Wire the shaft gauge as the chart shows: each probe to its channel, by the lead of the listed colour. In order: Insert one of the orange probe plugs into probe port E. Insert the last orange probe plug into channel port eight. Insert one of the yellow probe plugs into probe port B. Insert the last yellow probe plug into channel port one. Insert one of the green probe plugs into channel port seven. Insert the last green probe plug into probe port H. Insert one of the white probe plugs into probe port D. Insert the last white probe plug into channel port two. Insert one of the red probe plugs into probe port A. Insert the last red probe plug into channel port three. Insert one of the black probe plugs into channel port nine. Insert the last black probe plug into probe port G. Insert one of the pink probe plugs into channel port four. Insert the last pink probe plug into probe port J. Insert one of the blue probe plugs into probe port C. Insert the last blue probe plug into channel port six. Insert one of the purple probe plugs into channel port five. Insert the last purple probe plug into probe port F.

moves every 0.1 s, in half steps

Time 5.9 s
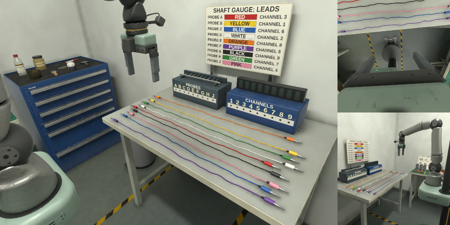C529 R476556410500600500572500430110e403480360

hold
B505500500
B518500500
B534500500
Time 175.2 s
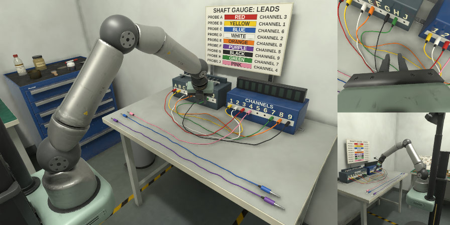C529 R529616481510587549598499480022e466521397

R397502532499466502500
R397504532499464502500
R397502532502464501500
R396502531502466501500
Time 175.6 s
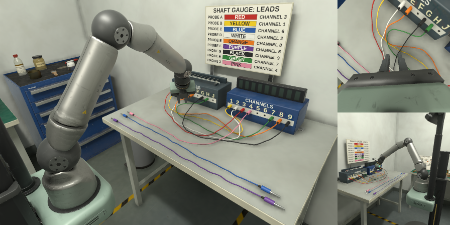C529 R506616488497587550600500507022e462518396

R397502529499466502500
R396502531499464502500
R397502532500464500500e483496518
R398502530500466500500
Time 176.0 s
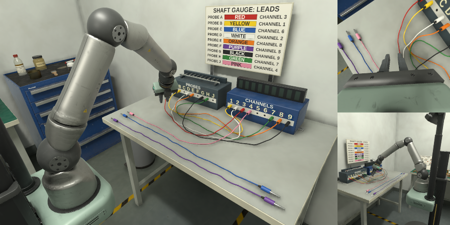C529 R483617494484587547594500533022e458517399

R397502532500466500500
R398502530500464500500
R397502529499466502500
R399502528499468502500
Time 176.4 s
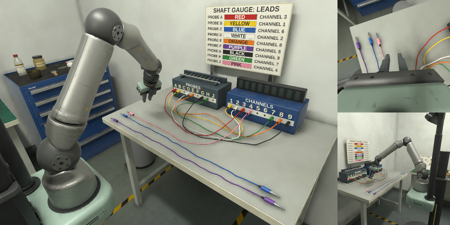C529 R460617501472587541582500557022e455517404

R403506530500472500500
R414518527502480501500
R431532521502488501500
R459542511500494500500
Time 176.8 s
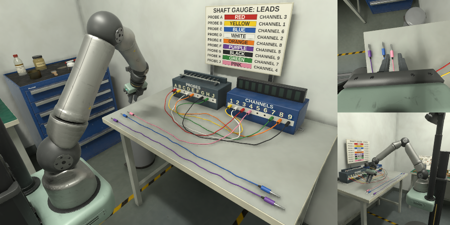C529 R443620506466587536573500569022e454520411

R478544506
R495534502
R498520499
R500508500
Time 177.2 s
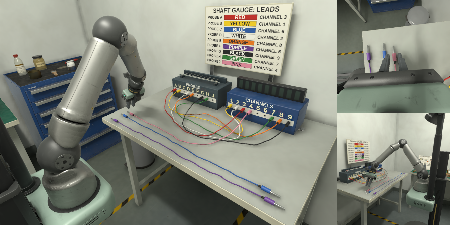C529 R438629507465587536571500570022e456523415

hold
hold
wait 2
R501508498
R501516498
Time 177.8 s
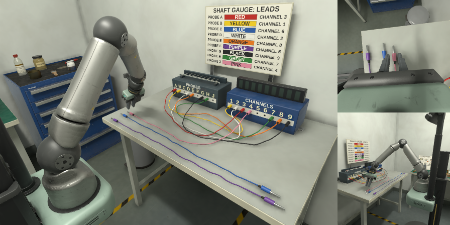C529 R438630507465587536572500570022e456523415

R503526499
R501534498
R500538500
R500534500
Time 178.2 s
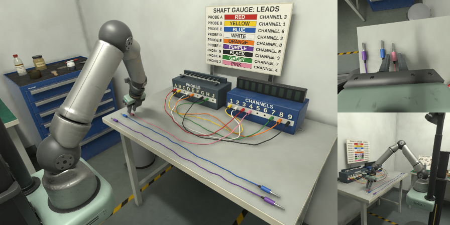C529 R439637507465587536571500570022e459526418

R500524500
R498514499
R500508500
hold
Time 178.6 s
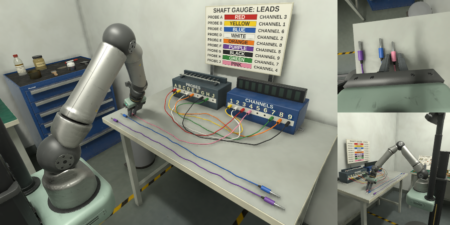C529 R439640507465587536571500570022e461528419

hold
R500500500500500500478
hold
hold
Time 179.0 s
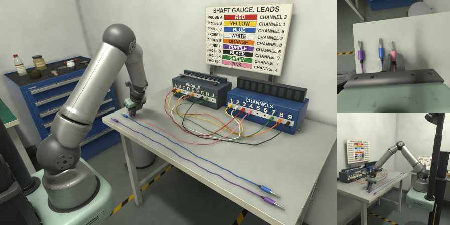C529 R439640507465587536571500570012e461528419

hold
R500494500
R500484500
R500468500500502500500
R502448501500504500500
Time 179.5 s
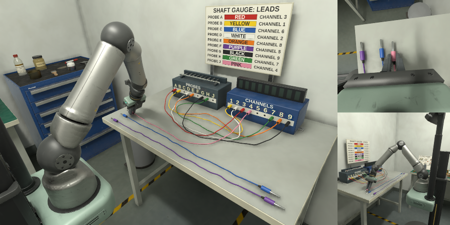C529 R439637507465587536572500569012e459526418

R511434497500512500500
R527428492500526500500
R544440488500532500500
R554460485500534500500
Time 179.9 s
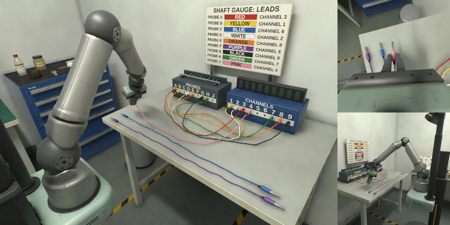C529 R444622505472587541582500557012e452518409

R563482482499536502500
R568494481500538500500
R570500482500536500500
R569504479500536500500
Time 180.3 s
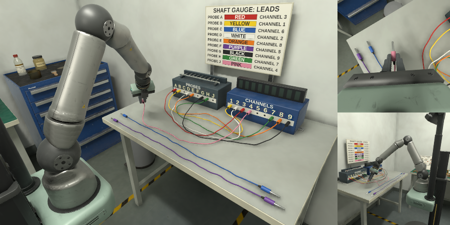C529 R457620502483587547594500535012e449514404

R569504479501536498500
R566502480501536498500
R568504481500536500500
R568504481500536500500
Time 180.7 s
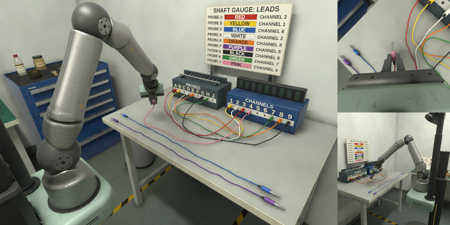C529 R474621497498586550600500504012e448513402

R568502481498536499500
R566502480498536499500
R568504481500536500500
R569504479500536500500
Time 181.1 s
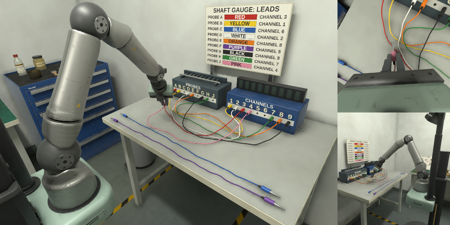C529 R487621493510587549598500480012e447513404

R568504481500536500500
R568502481501538498500
R569502479499538497500
R568502481498536499500
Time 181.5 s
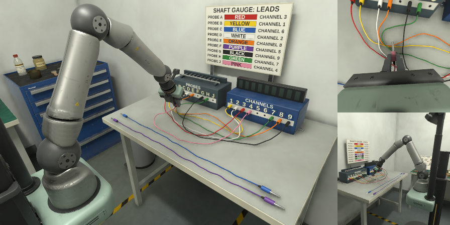C529 R504622488525586543587500450012e445514409

R568504481500534500500
R572504478500530500500
R569504479500522500500
R560504488500514500500
